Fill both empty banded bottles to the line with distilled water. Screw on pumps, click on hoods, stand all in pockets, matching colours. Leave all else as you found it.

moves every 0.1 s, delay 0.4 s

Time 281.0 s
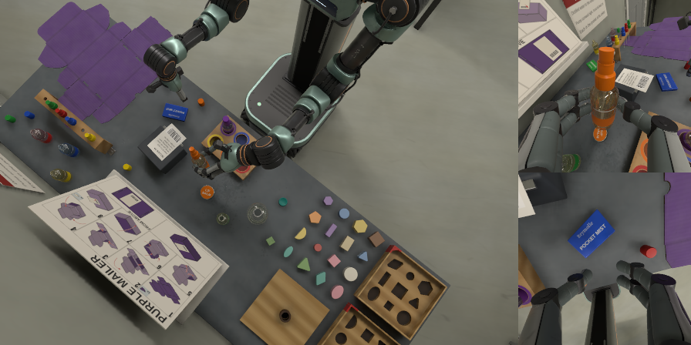C581 R437804368500600501440499580034t500474646i512525647m488525646e484765429 L466770300416554500519529594031t500523644i512475647m488476646e562762360

B496510500
hold
L498499502
hold
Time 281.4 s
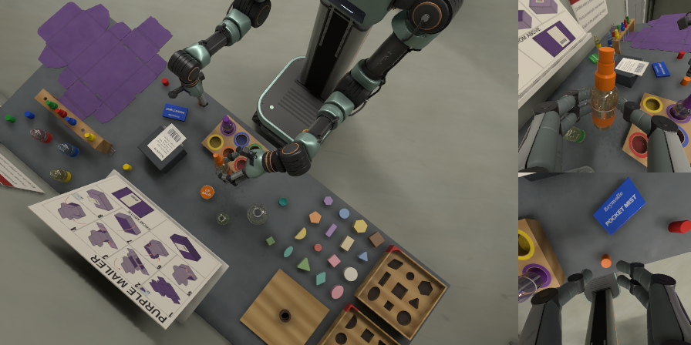C581 R451804365500600501440499580034t500474646i512525647m488525646e498765426 L480770296416554500519529594031t500523644i512475647m488476646e575762356

hold
hold
hold
hold
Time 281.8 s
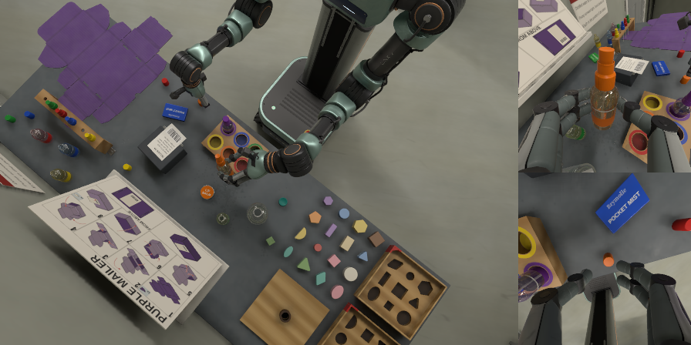C581 R450804365500600501440500580034t500474646i512525647m488525646e498765425 L479770296416554500519530594031t500523644i512475647m488476646e576762356

hold
hold
hold
hold
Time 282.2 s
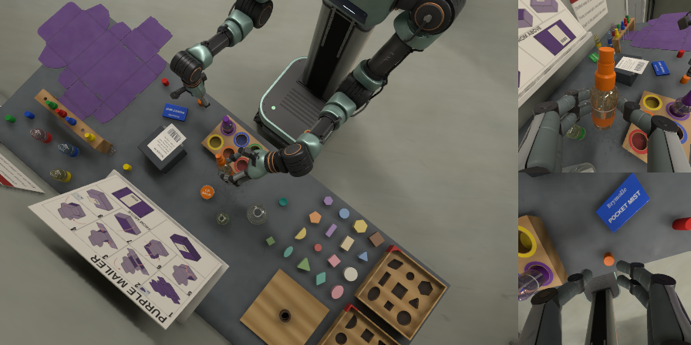C581 R451804365500600501440499580034t500474646i512525647m488525646e498765425 L480770296416554500519530594031t500523644i512475647m488476646e576762356

hold
hold
R500503502
R499507503499500501500
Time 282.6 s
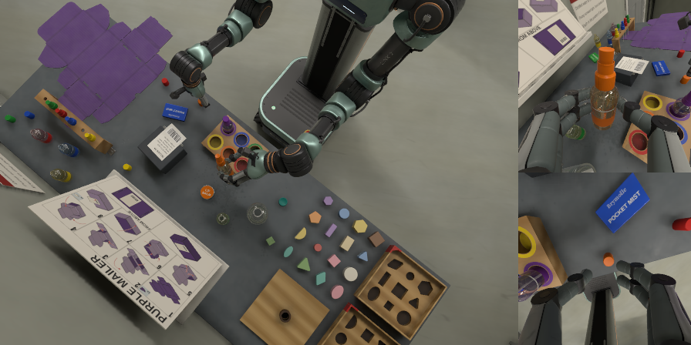C581 R451804365500600501440500580034t500474646i512525647m488525646e498765425 L479770296416554500519530594031t500523644i512475647m488476646e576762356

R498508504
R499507504499500500500
R499504503
hold
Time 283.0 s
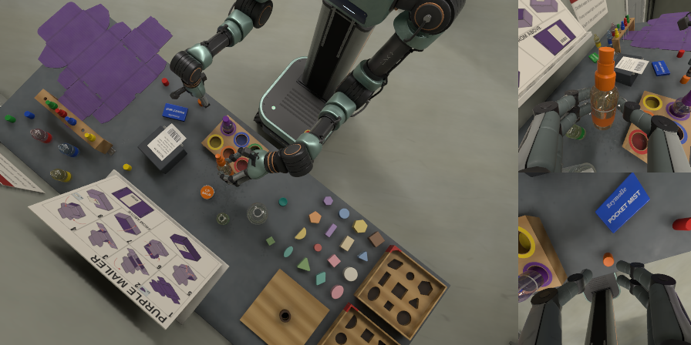C581 R450806365500600501440499580034t500474646i512525647m488525646e498766426 L479770296416554500519530594031t500523644i512475647m488476646e576762356

hold
hold
hold
hold
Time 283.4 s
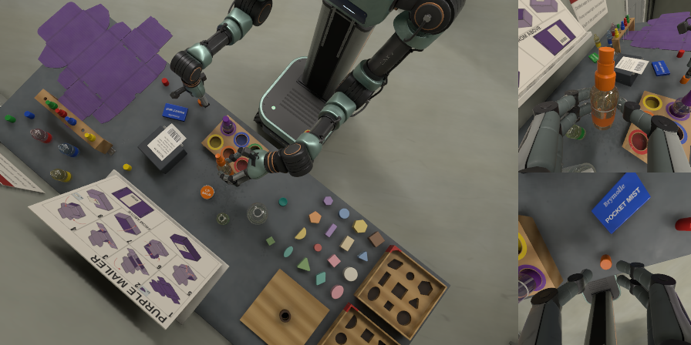C581 R450808366500600500440500580034t500474646i512525647m488525646e498766428 L479770296416554500519530594031t500523644i512475647m488476646e576762356

hold
hold
hold
hold
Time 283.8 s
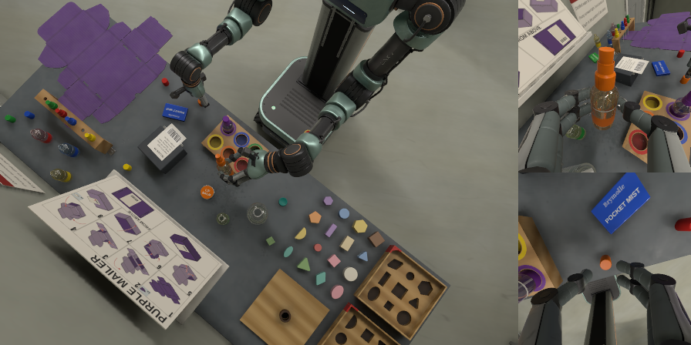C581 R450808366500600500440500580034t500474646i512525647m488525646e498766428 L479770296416554500519530594031t500523644i512475647m488476646e576762356

hold
hold
hold
hold
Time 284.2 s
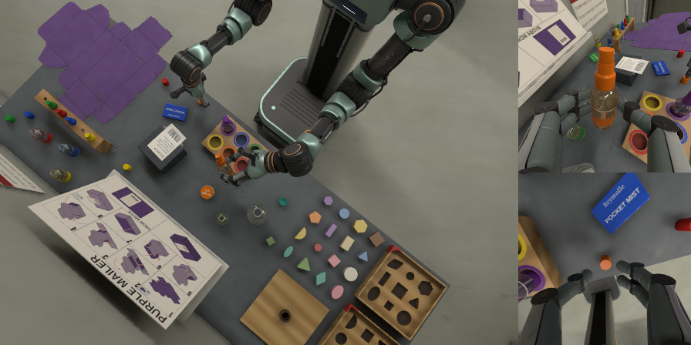C581 R450808366500600500440500580034t500474646i512525647m488525646e498766428 L479770296416554500519530594031t500523644i512475647m488476646e576762356

hold
R501505500
R502512500
R502521500
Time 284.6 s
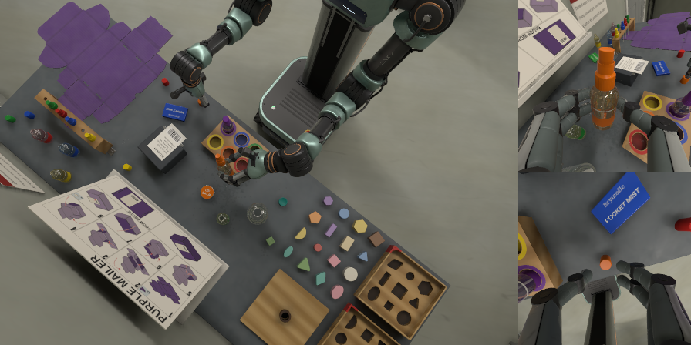C581 R450808366500600500440500580034t500474646i512525647m488525646e498766428 L479770296416554500519530594031t500523644i512475647m488476646e576762356

R501527500500501500500t500505500i500495500m500496500
R501524500i500494500
R501516501t500506500i500494500m500495500
R501507501t500506500i500494500m500495500
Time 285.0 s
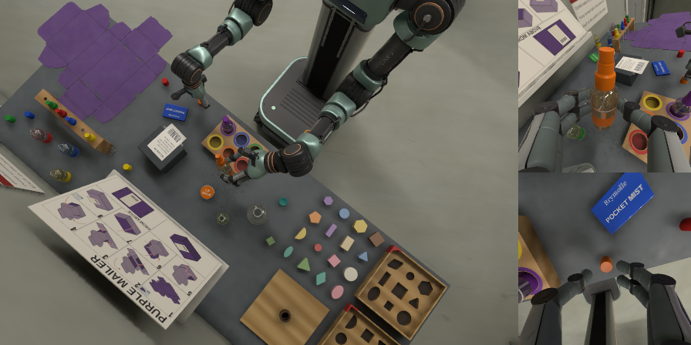C581 R450813366500600500440500580034t500474646i512525647m488525646e498766428 L479770296416554500519530594031t500523644i512475647m488476646e576762356

Rt500506500i500494500m500496500
Rt500506500i500494500m500495500
Rt500506499i500494499m500495500
Rt500500499i500499499m500495500
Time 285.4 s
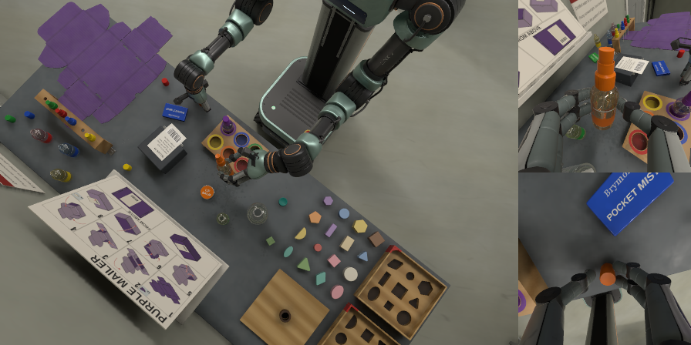C581 R450820366500600500440500580021t500481646i512518647m488520646e499767429 L479770296416554500519530594031t500523644i512475647m488476646e576762356

Rt500507497i500493497m500496498
Rt500520491i500485494m500488495
Rt500530484i500477490m500480491
Rt500530482i500476488m500477489
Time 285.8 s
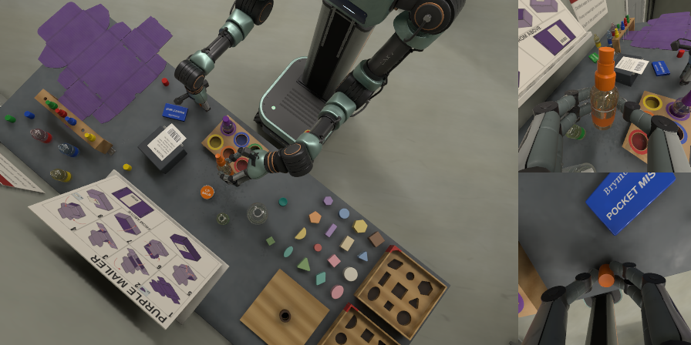C581 R450820366500600500440500580014t500484646i512515647m488516647e499767429 L479770296416554500519530594031t500523644i512475647m488476646e576762356

Rt500529483i500478489
Rt500528484
Rm500475488
hold
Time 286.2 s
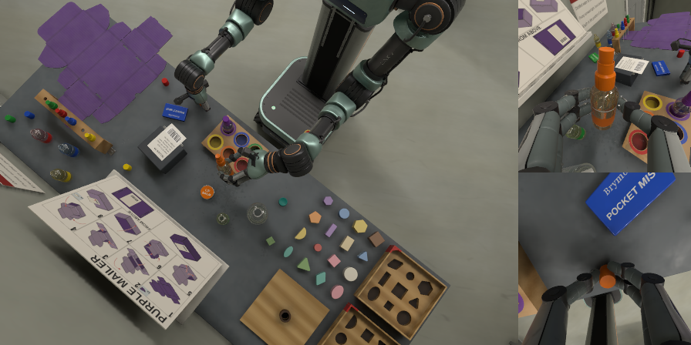C581 R450820366500600500440500580009t500487645i512511646m488516646e499767429 L479770296416554500519530594031t500523644i512475647m488476646e576762356

hold
hold
hold
hold
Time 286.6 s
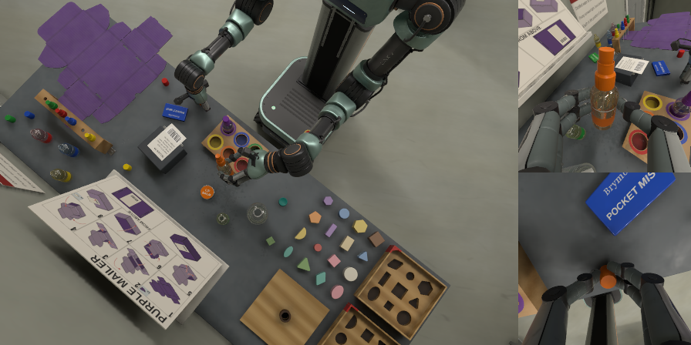C581 R450820366500600500440500580009t500487644i512511646m488516646e499767429 L479770296416554500519530594031t500523644i512475647m488476646e576762356

R501492500 L499501495499500499500
R501484500 L495503488
R500472496500499500500 L487502479498499498500
R500463490499499499500 L481498474498498497500
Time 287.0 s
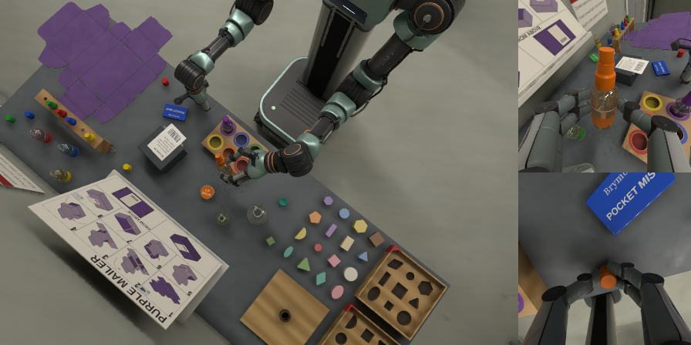C581 R450820366500600500440500580009t500487644i512511646m488516646e499767429 L479770296416554500519530594031t500523644i512475647m488476646e576762356

R500461475497498497500 L481494477499498497500
R500466462495497496500 L487493486500498498500
R500466454493496495500 L493494494
R501466454493495495500
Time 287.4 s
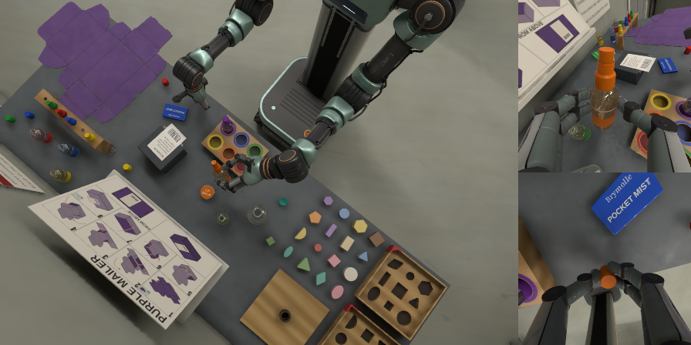C581 R450812365500600500440500580009t500487644i512511646m488516646e499766428 L476771290417556498519531593031t500523644i512475647m488476646e574760352

R502465455493495496500
R503464456493495496500
R504462456493496496500
R505461458493496496500
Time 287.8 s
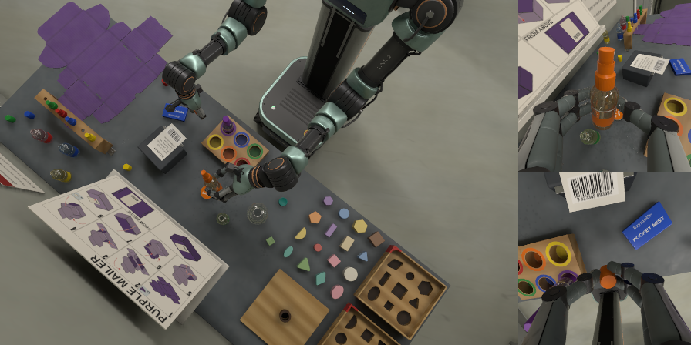C581 R450796346507599491436511576009t500487644i512511646m488516646e492759413 L470769284419558497518530594031t500523644i512475647m488476646e568754346

R506459460494495496500
R507458463494495496500t500527485i500479490m500474487
R508455464494495497500
R509454466494495497500
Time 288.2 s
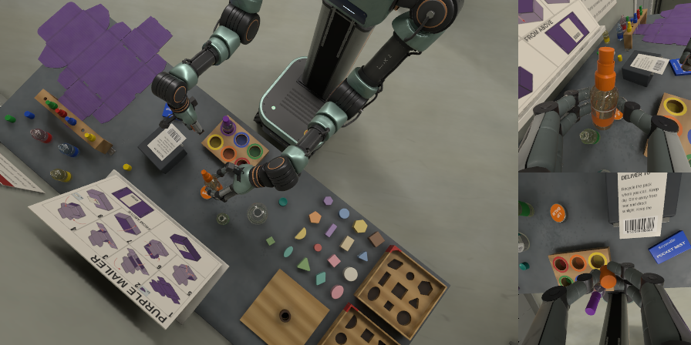C581 R452781328514598483432522570009t500487644i512511646m488516646e487748400 L470769284419558496518531594031t500523644i512475647m488476646e568754346

R510454469494495497500
R511455469494495497500
R513462467493495498500
R515473466492496499500
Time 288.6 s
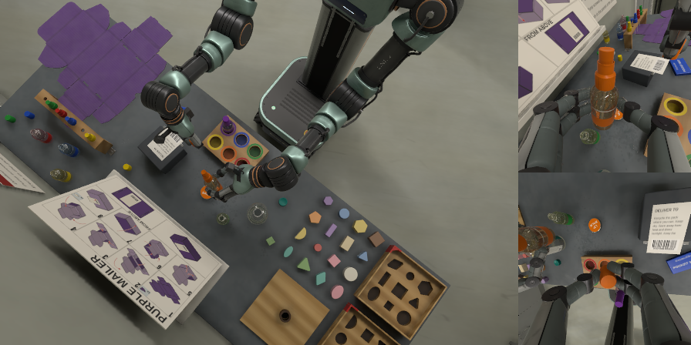C581 R455764312520595477429530563009t500487644i512511646m488516646e483735390 L471769284419558497518531594031t500523644i512475647m488476646e568754346

R513484473493498499500
R509491482495499500500
R505497493
R503499499
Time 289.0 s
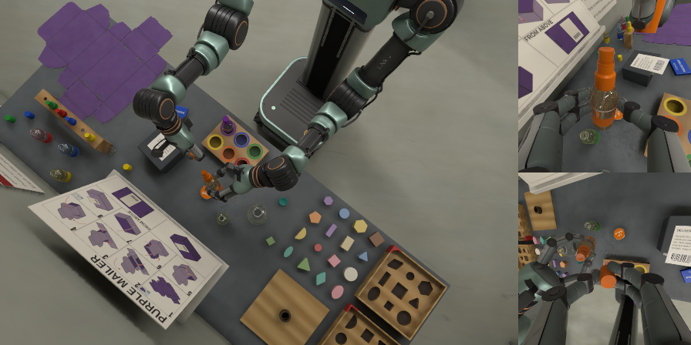C581 R460749298525592470426538555009t500487644i512512646m488516646e482721382 L471769284419558496518531594031t500523644i512475647m488476646e568755346

hold
hold
hold
hold
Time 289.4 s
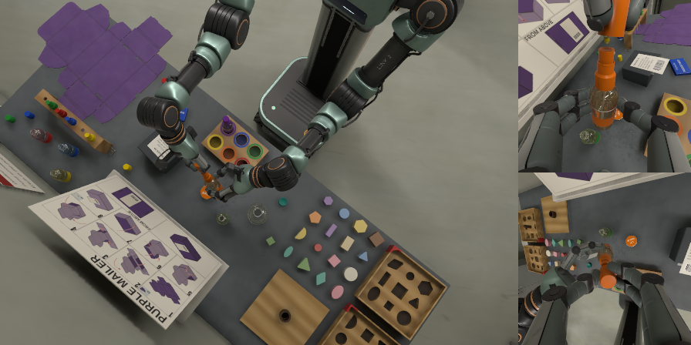C581 R463747292525591467425540553009t500487644i512512646m488516646e482717381 L471769284419558497518530594031t500523644i512475647m488476646e568755346

hold
hold
hold
R500499503
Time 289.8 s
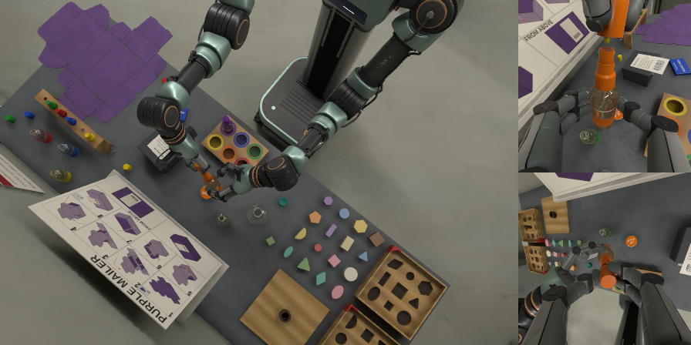C581 R463747292525591466425540553009t500487644i512512646m488516646e482718381 L471769284419558497518530594031t500523644i512475647m488476646e568755346

Rm500473486
hold
hold
hold
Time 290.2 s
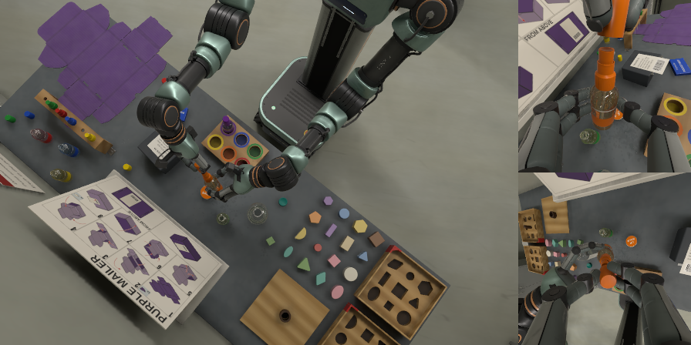C581 R463747293525591466425540553009t500487644i512512646m488516646e482718381 L471769284419558497518530594031t500523644i512475647m488476646e568755346

hold
hold
hold
hold
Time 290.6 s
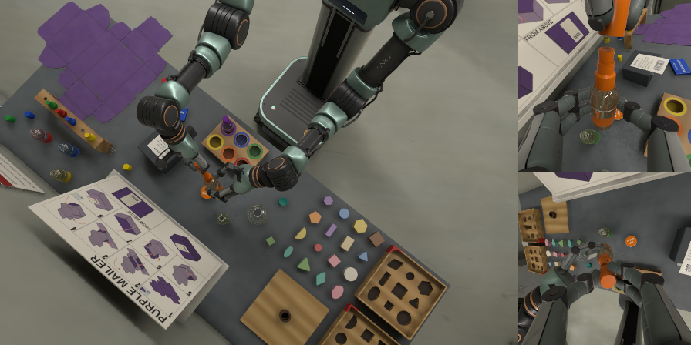C581 R462747293525591466425540553009t500487644i512512646m488516646e482718381 L471769284419558497518530594031t500523644i512475647m488476646e568755346

hold
hold
hold
hold
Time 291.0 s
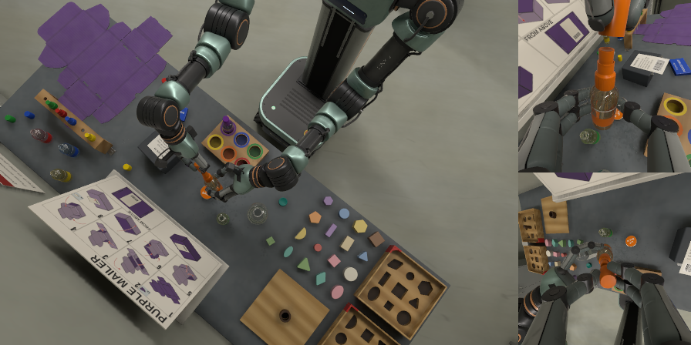C581 R462747293525591466425540553009t500487644i512512646m488516646e482718381 L471769284419558497518530594031t500523644i512475647m488476646e568755346

hold
hold
hold
hold
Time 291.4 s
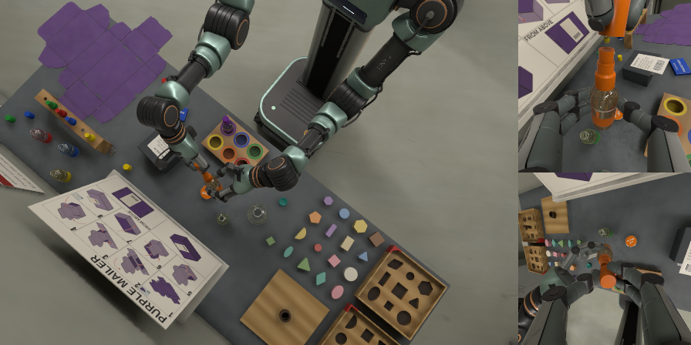C581 R462747293525591466425540553009t500487644i512512646m488516646e482718381 L471769284419558497518530594031t500523644i512475647m488476646e568755346

hold
hold
Rt500526486i500480491m500473485
hold
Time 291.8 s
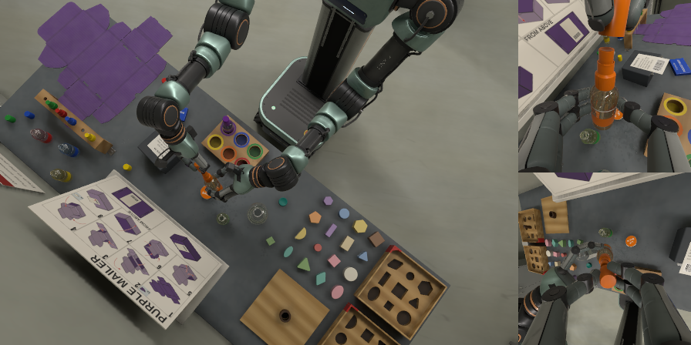C581 R462747293525591466425540553009t500487644i512512646m488516646e482718381 L471769284419558497518530594031t500523644i512475647m488476646e568755346

hold
hold
hold
hold
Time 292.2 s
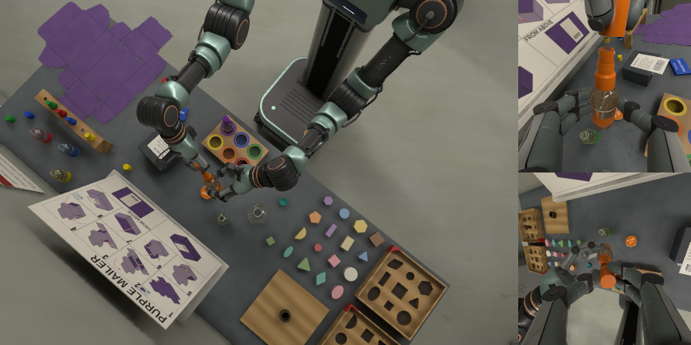C581 R462747293525591466425540553009t500487645i512512646m488515646e482718381 L471769284419558497518530594031t500523644i512475647m488476646e568755346

R502499501501500501500
R502500499503500502500
R502500498504500502500
R502501497504500503500 L501499501
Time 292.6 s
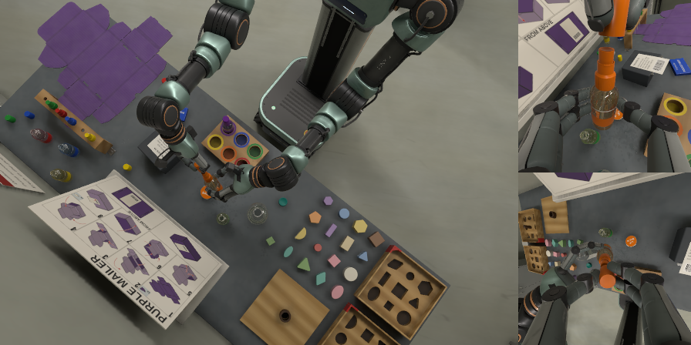C581 R462747293525591466425540553009t500487645i512512646m488515646e482718381 L471769284419558497518530594031t500523644i512475647m488476646e568755346

R503502498503500502500
R503503499502500501500
R502503500
R502503500
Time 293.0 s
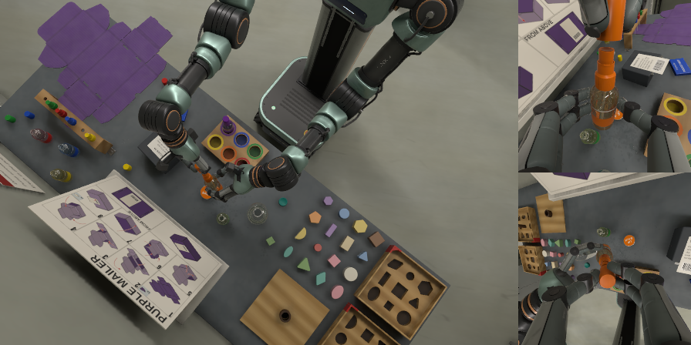C581 R463748291523593471424536554009t500487645i512512646m488515645e483713379 L471769284419558497518531594031t500523644i512475647m488476646e568755346

R502504501
R503503501
R503503501
R502502501
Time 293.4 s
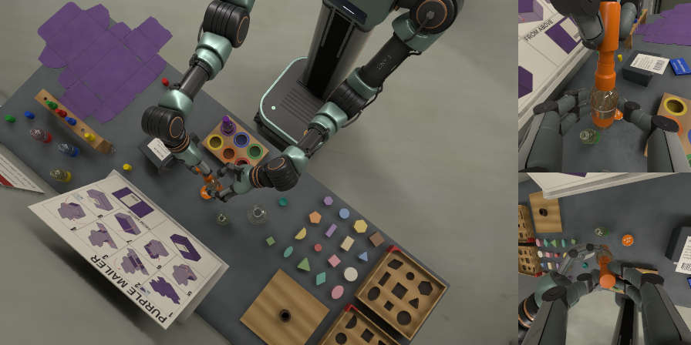C581 R463749290522594473424534555009t500487645i512512646m488515645e483711378 L471769284419558497518530594031t500523644i512475647m488476646e568755346

hold
hold
hold
hold
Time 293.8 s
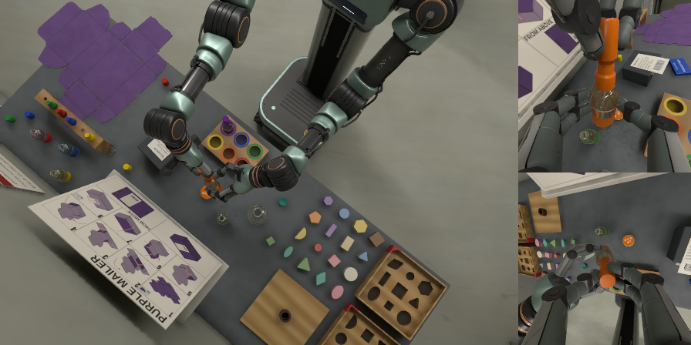C581 R464751290522594473424534555009t500487645i512512646m488515645e483711378 L471770284419558497518530594031t500523644i512475647m488476646e568755346

hold
R501499502
R502501501
R502502501
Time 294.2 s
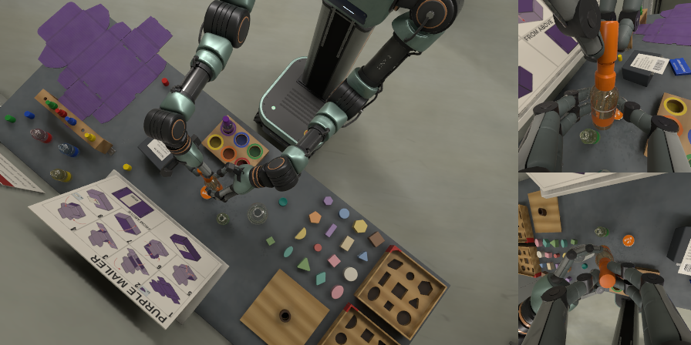C581 R464751290522594473424534555009t500487645i512512646m488515645e483711378 L471770284419558497518530594031t500523644i512475647m488476646e568755346

R503503501
R502504501
R502504500
R502503500500500501500
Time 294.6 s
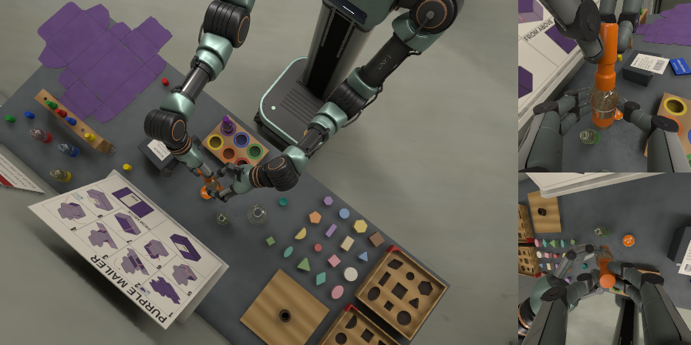C581 R464752290522594473424534555009t500487645i512512646m488515645e483711378 L471769284419558497518530594031t500523644i512475647m488476646e568755346

R502503501
R503503501
R502503501
R502503501
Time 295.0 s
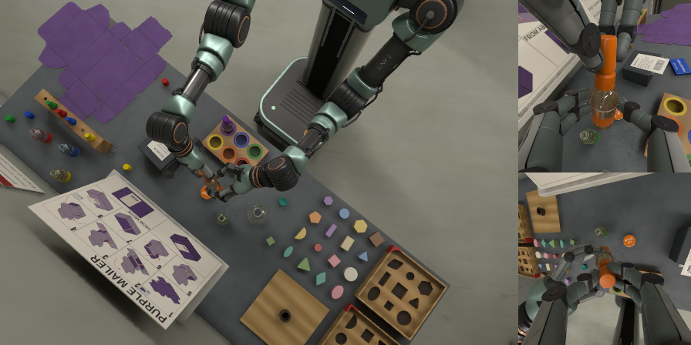C581 R465754289522594473424534555009t500487645i512511646m488515645e483710378 L471769284419558497518530594031t500523644i512475647m488476646e568755346

R502503502 L500497502499500500500
R503503502
R503504501i500483492
R503504501
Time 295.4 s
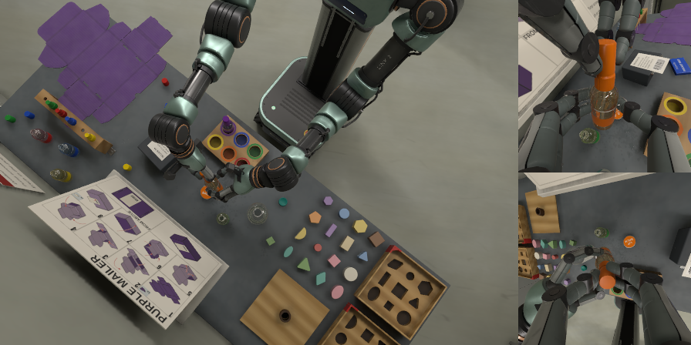C581 R465755288521594473423533555009t500487645i512510646m488516645e484710378 L471770284419558497518530594031t500523644i512475647m488476646e568755346

R503505501
R503505501
R504505501
R501499503 L501498501500500500500
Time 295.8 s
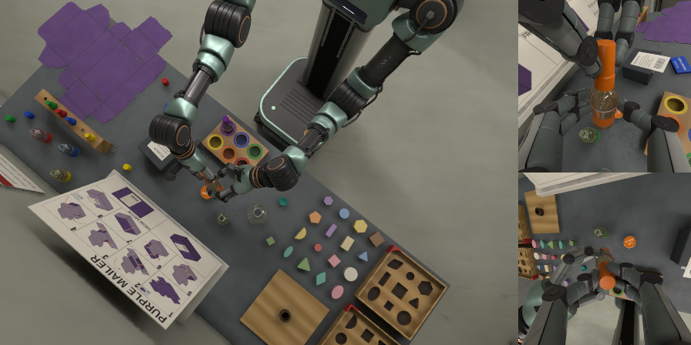C581 R465756288521594473423533555009t500487645i512510646m488516645e484709377 L471771284419559496518530594031t500523644i512475647m488476646e568755346

R501498504
R501499504
hold
L500498502
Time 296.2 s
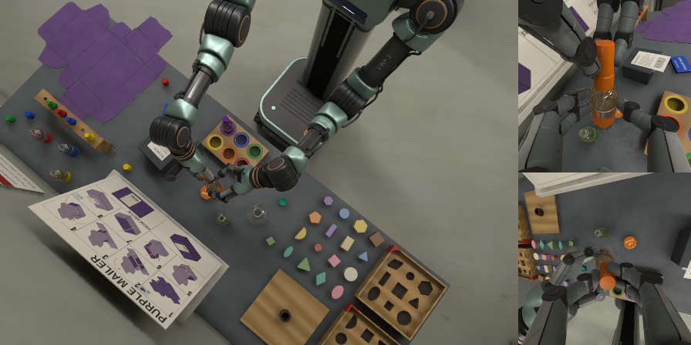C581 R465756287521594473423533555009t500487645i512510646m488516645e484709377 L471771284420559496517530594031t500523644i512475647m488476646e568755346

hold
hold
hold
hold
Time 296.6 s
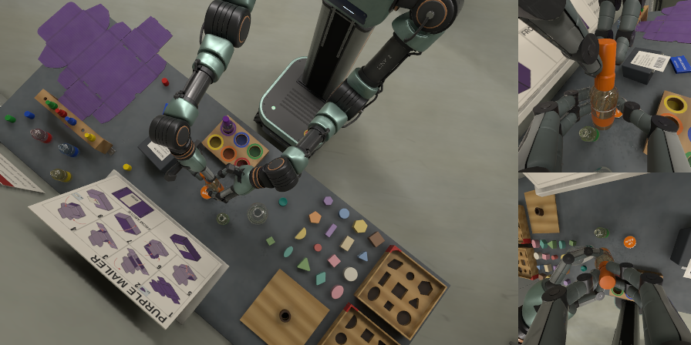C581 R465756288521594473423533555009t500487645i512510646m488516645e484709377 L471771284420559496518530594031t500523644i512475647m488476646e568755346

Rt500522489i500486494m500477489
R502499503t500509497i500495498m500491497
Rt500499500i500501500m500501500
Rt500498500i500502500m500502500
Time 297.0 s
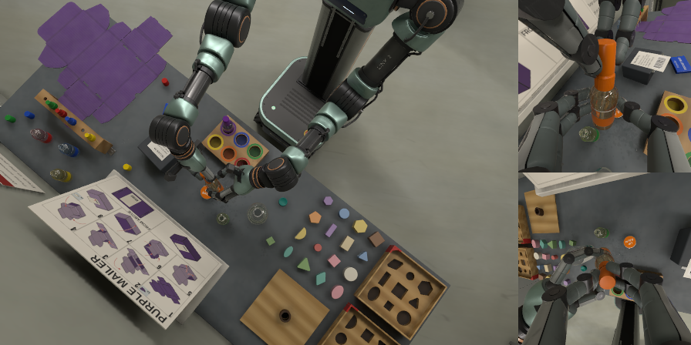C581 R465756288521594473423533555009t500487645i512510646m488516645e484709377 L471771284420559496518530594031t500523644i512475647m488476646e568755346

Rt500497500i500503500m500502500
Rt500497500i500504500m500503500
Rt500490500i500513500m500509500
Rt500491500m500510501
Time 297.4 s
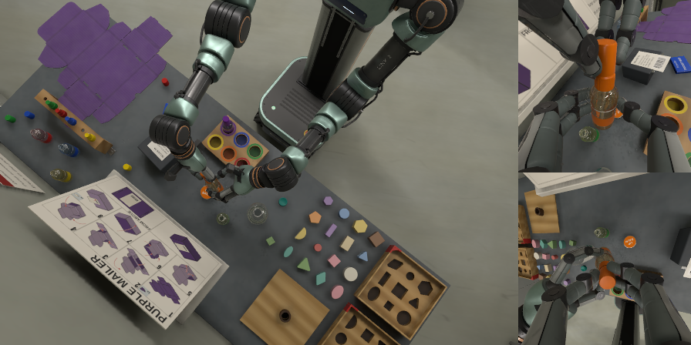C581 R465756288521594473423533555013t500484645i512512646m488518646e484710378 L471771284419559496518530594031t500523644i512475647m488476646e568755346

Ri500508500m500506501
Rm500500501
Rm500497500
hold
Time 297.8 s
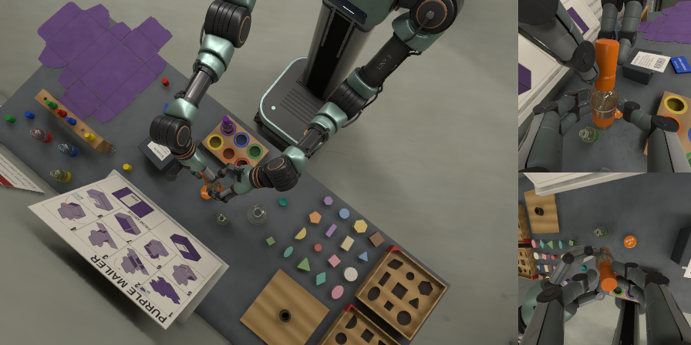C581 R465756288521594473423533555030t500476645i512522646m488526646e484710377 L471771284419559496518530594031t500523644i512475647m488476646e568755346

hold
R500494504
R498488506 L501499501
R496478509 L501503500500499500500
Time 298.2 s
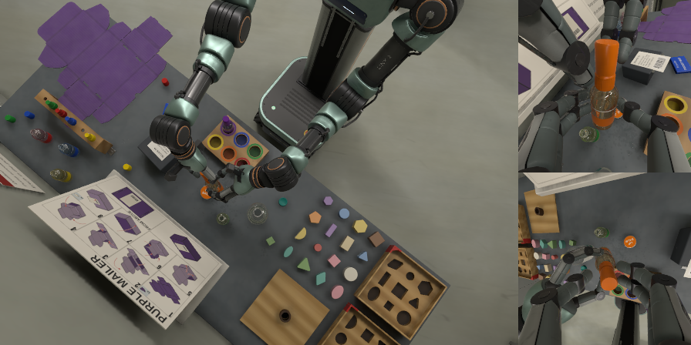C581 R465756288521594473423533555034t500474645i512525646m488526647e484710377 L471771284419559496518530594031t500523644i512475647m488476646e568755346

R495473512 L502509498501498501500
R495487515501499499500 L503519495503495502500
R496509518502499498500 L504528492505493503500
R498532517503500497500 L499537497507491504500
